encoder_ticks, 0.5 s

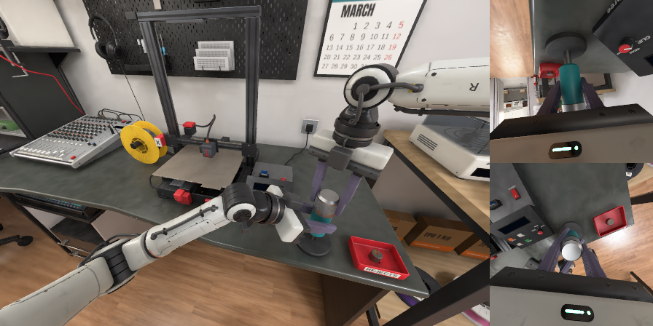R joints 123 24 -114 89 -60 83 90, 477 -111 899, 0 0 -100, -55 -83 0, 50. L joints 43 19 -53 112 47 -56 5, 481 -120 829, 39 -78 -48, 90 45 0, 47. Torso joints 212. Base. Camera 156 20 1200, 81 19 -55, 22 -97 0
3446,2320,749,3061,1368,2987,3073,50,2541,2268,1443,3318,2579,1409,2101,47,212,0,0,2048

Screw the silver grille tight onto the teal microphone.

3488,2302,686,3061,1420,2947,3473,38,2541,2268,1444,3318,2577,1409,2103,34,212,0,0,2048
